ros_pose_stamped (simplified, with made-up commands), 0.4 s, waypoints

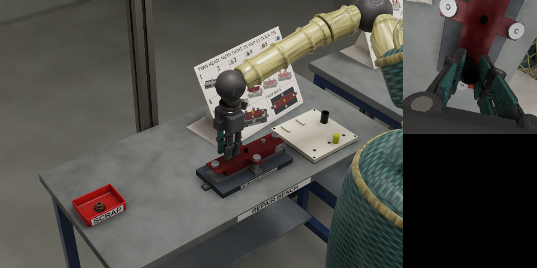R 632 -24 115, 0 -1 -100, -99 11 0, 23. Base. Camera -318 967 1211, 59 -54 -60, -68 -73 0
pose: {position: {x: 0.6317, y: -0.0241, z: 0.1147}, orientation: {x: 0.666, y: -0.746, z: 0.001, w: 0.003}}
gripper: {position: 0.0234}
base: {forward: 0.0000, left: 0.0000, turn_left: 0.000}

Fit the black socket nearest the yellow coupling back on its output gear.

pose: {position: {x: 0.6317, y: -0.0249, z: 0.0897}, orientation: {x: 0.666, y: -0.746, z: 0.001, w: 0.002}}
gripper: {position: 0.0000}
base: {forward: 0.0000, left: 0.0000, turn_left: 0.001}
